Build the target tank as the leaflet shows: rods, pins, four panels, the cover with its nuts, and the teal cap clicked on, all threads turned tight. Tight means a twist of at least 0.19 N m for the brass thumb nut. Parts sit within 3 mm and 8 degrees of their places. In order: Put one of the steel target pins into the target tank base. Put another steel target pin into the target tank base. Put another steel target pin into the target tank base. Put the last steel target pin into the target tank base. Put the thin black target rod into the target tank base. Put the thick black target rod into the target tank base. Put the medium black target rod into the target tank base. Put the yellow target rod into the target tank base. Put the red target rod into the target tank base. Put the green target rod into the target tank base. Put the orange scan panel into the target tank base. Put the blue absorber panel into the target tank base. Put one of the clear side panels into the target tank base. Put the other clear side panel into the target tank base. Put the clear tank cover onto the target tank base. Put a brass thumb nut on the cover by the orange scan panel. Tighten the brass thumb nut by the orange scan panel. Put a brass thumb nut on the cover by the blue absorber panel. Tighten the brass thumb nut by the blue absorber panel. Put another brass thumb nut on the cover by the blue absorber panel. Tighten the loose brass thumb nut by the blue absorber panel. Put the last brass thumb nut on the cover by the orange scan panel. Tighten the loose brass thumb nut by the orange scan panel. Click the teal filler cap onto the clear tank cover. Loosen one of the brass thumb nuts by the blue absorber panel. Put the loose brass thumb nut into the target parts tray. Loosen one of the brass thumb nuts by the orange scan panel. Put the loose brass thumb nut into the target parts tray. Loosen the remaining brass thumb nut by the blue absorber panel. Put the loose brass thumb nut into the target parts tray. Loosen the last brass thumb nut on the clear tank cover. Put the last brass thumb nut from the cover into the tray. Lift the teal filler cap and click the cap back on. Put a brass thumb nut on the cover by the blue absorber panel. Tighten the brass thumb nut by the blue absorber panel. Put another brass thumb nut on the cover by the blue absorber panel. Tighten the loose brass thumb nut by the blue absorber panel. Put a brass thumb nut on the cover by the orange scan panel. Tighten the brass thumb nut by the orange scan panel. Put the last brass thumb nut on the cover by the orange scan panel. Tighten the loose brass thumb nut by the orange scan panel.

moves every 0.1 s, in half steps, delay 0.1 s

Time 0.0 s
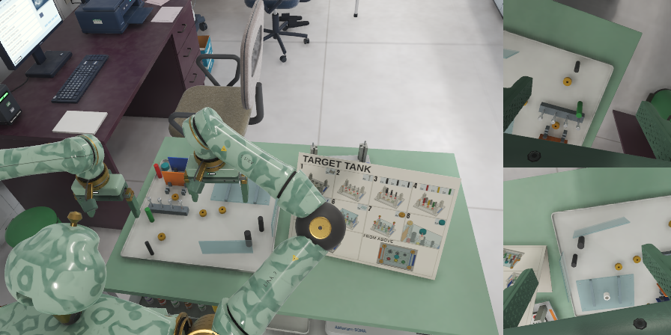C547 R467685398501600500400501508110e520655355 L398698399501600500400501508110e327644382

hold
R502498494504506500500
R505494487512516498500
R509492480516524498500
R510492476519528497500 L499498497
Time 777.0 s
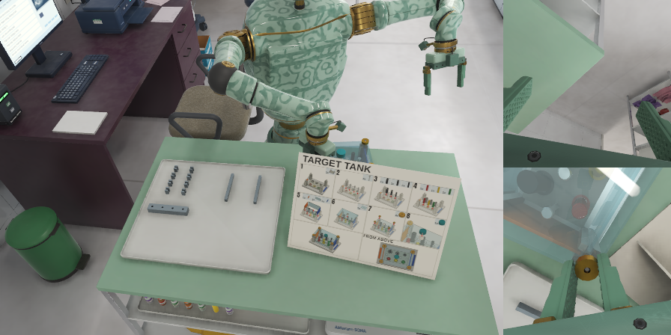C547 R532741468498600499564500423022e467661488 L644710520510592462596500528110e664675607

hold
hold
R499500502499492502500
R499500502500456500500
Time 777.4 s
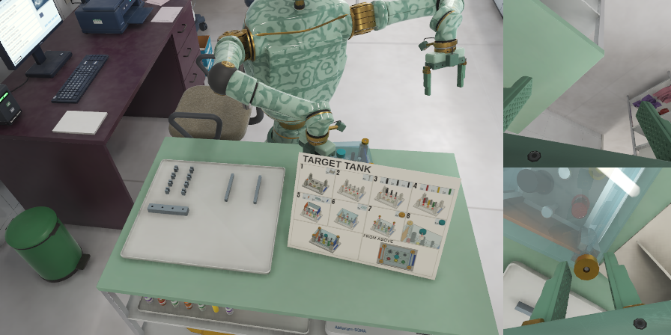C547 R532741468498600499565500424035e467661488 L644710520510592463596500528110e664675607

R500500500500416500500
R498500499500396500500
R500500500500394500500
R499498502500396500500
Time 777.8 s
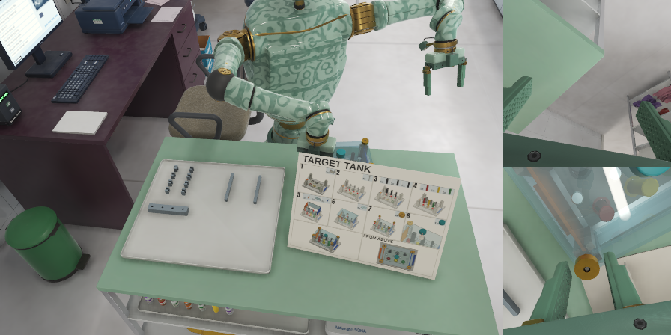C547 R532741468499600499597501476035e465666487 L643710520510592463596500528110e664675607

R501498503500394500500
R501500503500392500500e490524498
R500502500500394500500
R500500500500394500500
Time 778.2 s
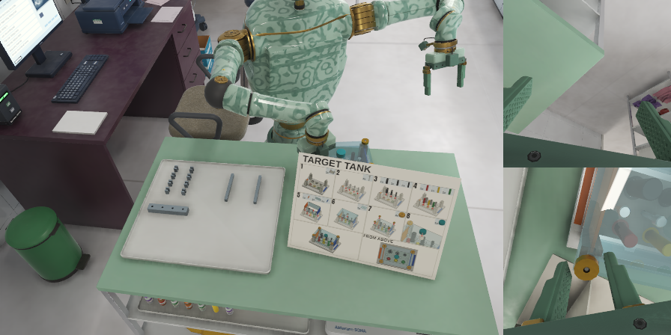C547 R532741468500600499585501552035e463672486 L644710520510592463596500528110e664675607

R499498502500394500500
R499500502498394499500
R499500502498394499500
R499500502500398500500
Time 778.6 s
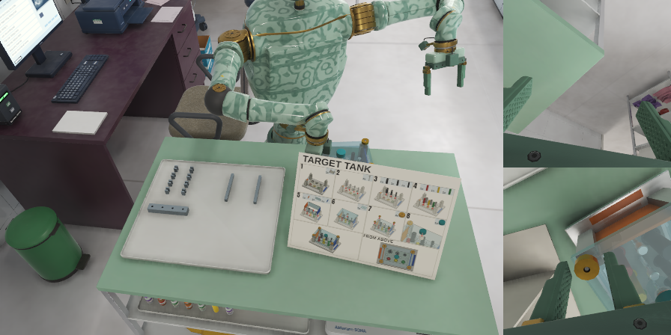C547 R532741468500600500522500598035e462678486 L644710520510592462596500528110e664675607

R498500499500402500500
R500500500500414500500
R499500502500428500500
R499498502498446499500
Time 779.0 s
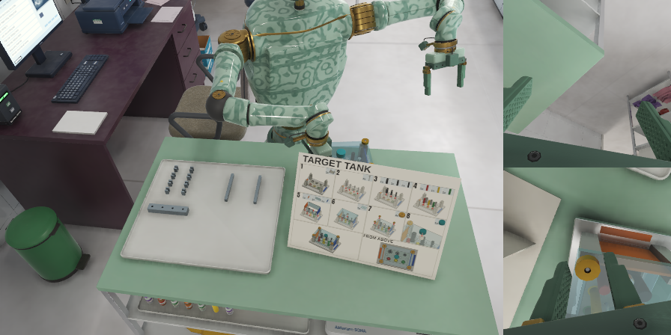C547 R532741468499600502456498590035e462684486 L644710520510592463596500528110e664675607

R499500502498462499500
R500498500499480502500
hold
R500500500500500500500
